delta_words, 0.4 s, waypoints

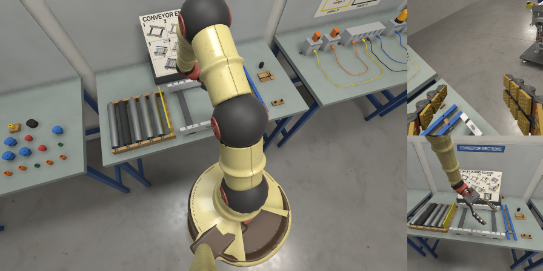R 164 725 562, 87 43 -23, -37 26 -89, 93. Base. Camera 1031, 0 90 44, 100 0 0

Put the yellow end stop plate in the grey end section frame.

R left 112 down 4 away 30 tipaway 16 cw 11 tipleft 22 close 56 B500500500
